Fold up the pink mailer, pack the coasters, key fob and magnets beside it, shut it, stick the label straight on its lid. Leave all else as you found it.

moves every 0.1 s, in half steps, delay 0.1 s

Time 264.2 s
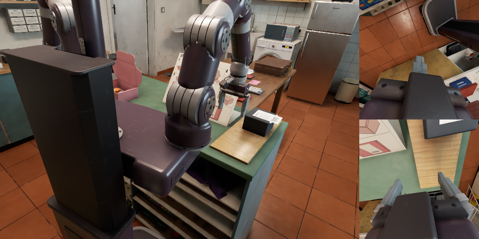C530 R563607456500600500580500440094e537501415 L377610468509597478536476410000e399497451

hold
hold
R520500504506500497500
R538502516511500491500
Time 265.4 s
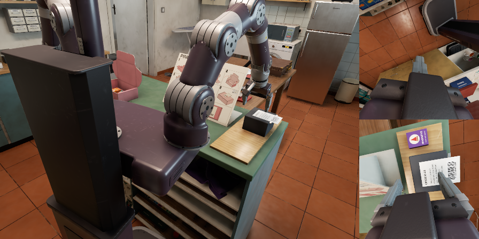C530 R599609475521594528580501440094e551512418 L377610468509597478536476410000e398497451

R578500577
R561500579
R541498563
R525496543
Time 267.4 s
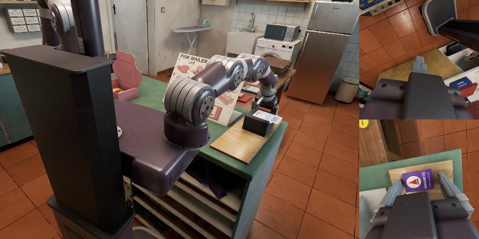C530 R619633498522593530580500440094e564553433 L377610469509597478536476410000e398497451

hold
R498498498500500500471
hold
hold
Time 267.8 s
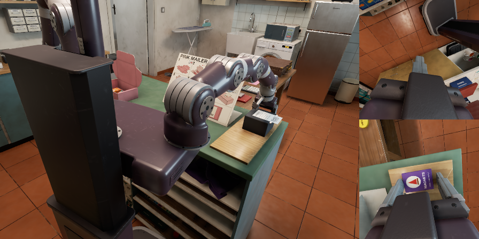C530 R619633498522593530580500440074e564553433 L377610469509597478536476410000e398497451

R500498498
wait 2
R500488498 L512498499500504500500
R500474498 L526498501500510500500
R500450498 L548498503500518500500
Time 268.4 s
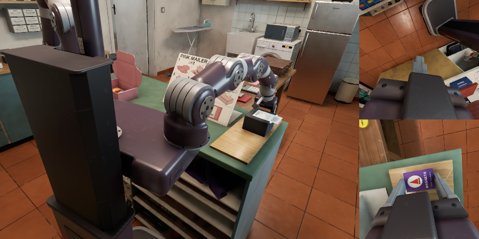C530 R619633498522593530580500440074e564552433 L378610469509597478535476409000e399497451

R498430496 L566498505500526500500
R497414492500498500500 L576498507500530500500
R494412483500494500500 L582498507500532498500
R482426460500482502500 L586498508500534498500
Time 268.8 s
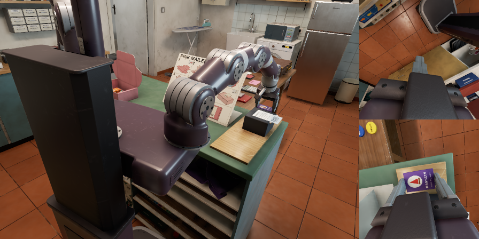C530 R618619498522593531580500441074e563542431 L390610470504597476519476405000e407495452

R471446436500470502500 L588498508500534498500
R462468411500462502500 L586498508502534498500
R453486396498454502500 L586498508502532498500
R448494391498452502500 L585498510500532498500
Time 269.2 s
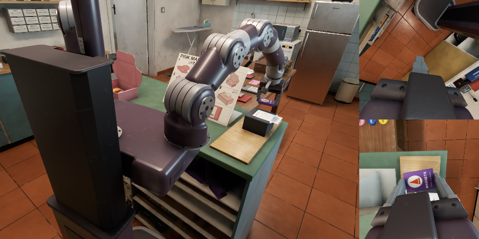C530 R613608486516592535590500457074e560523422 L409610472497597476495476403000e419493453

R442498395498454502500 L585500510498532496500
R430498408500456502500 L585500512500532496500
R416498420500456502500 L581500509500532498500
R401498434498458502500 L572498508500528498500
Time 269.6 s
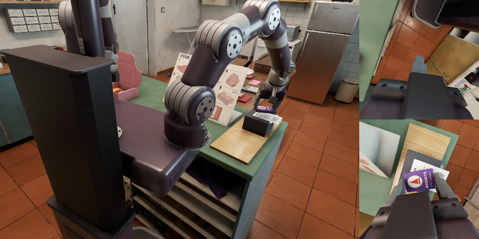C530 R601607465505592538599499490074e556511409 L427610475492597477472476407000e430493454

R389498447498460502500 L558498507500522496500
R385498453498462502500 L536500504500514496500
R383498452500462502500 L516500502
R383498452500460502500 L504498500500502498500
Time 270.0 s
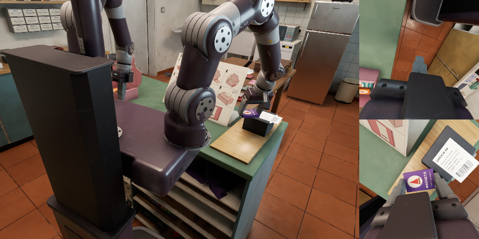C530 R582607454495593537599499515074e546503402 L439610476488597478457475413000e437494454

R384498455500460502500 L500498500
R385498469500460504500
R383500487498460504500
R380500507498458502500e461490508
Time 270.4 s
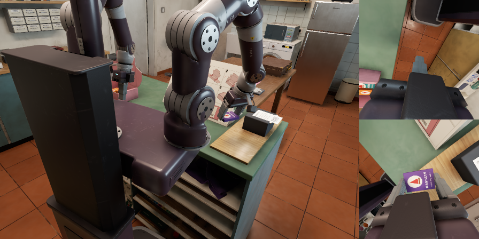C530 R558607445485593535591499542074e535498396 L440610476489597479455476414000e438494454

R381498519500458502500e465486522 Le500498500
R380498525502458502500e465492524
R383498523502456502500e461500522
R387496521502458502500e462504520
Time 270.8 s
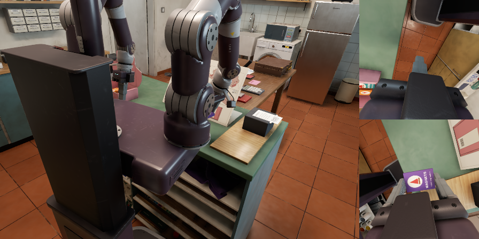C530 R530607448475593526572500570074e526496399 L440610476489597479455476414000e438494454

R397496519502462502500e465504520
R422496513502470502500e476504517
R449496508502480504500e485504512
R475498503500490504500e493504507
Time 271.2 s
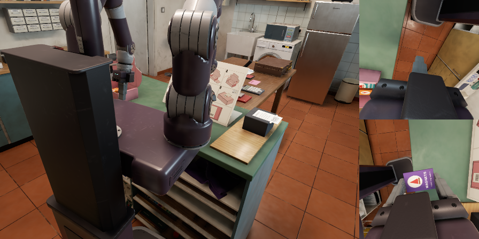C530 R509607452469593519550499587074e519496404 L440610476489597479455476414000e438494454

R492498499e498502502
Re500500500
hold
hold
hold
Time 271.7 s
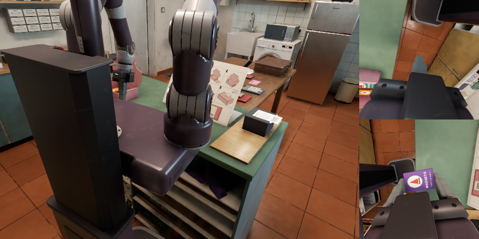C530 R506607453466593517546501589074e518497404 L440610476489597479455476414000e438494454

B500502500
B500506498
B501513496
B501521495
R494500501500500498500 B501528493
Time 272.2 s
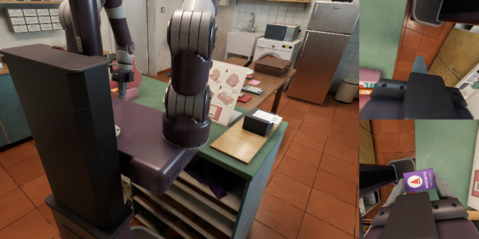C530 R504607453466592517547501588074e516497406 L439610477488597479455476414000e436494456

B502534491
R496498500 B502540489
B502547488
B503552487
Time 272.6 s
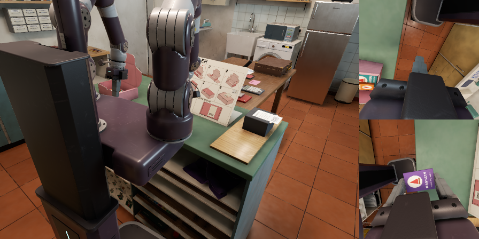C530 R493607460467593518549500587074e504497411 L429610486488597479453476415000e425494464

B503557485
B503561484
B504565483
B504567483
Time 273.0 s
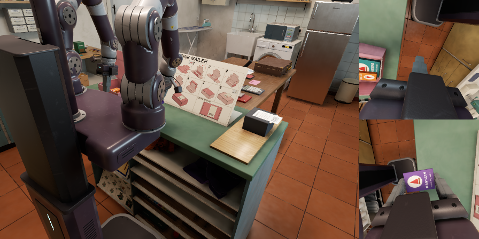C530 R476607471468593520553500585074e485497422 L413610500487597480449476417000e408494478

B504570482
B504572481
B505573481
B505573481
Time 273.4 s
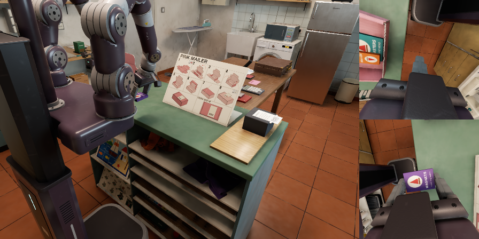C530 R456607486469593521557500582074e461497437 L393610518486597480445476420000e388494497

B504573481
B504572481
B504570482
B504566483
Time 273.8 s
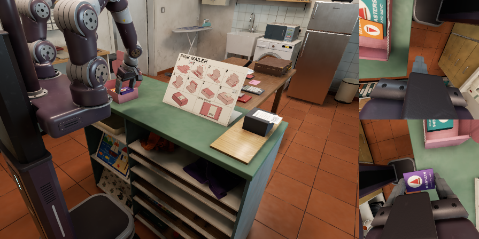C530 R435607503471593523562500579074e438497453 L374610539485597481440476424000e368494517

L502498496 B504563484
B503560484
B503555486
B503550487
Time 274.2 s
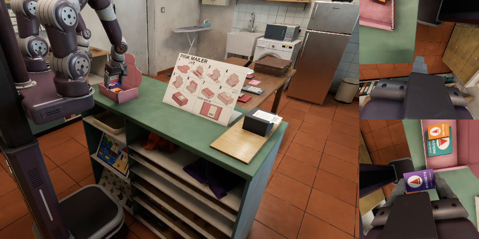C530 R417607519472593524566500575074e418497469 L359610557484597482437476427000e352494536

B502544488
B502539490
B502532492
B501525493
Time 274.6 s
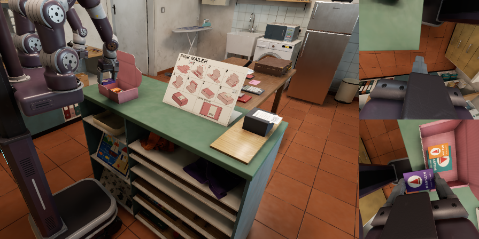C530 R405607531473593525568500573074e404497481 L348610571484597482434476429000e340494550

B500518495
B500511497
hold
hold
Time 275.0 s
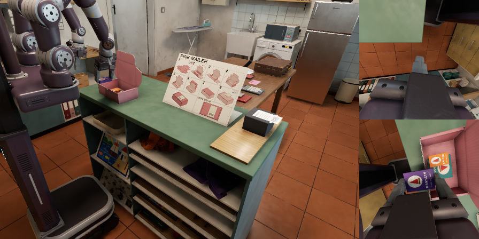C530 R400607536473593526569500572074e399497486 L344610577483597483433476430000e336494556

R504500498
R513502508
R526504519
R549510534
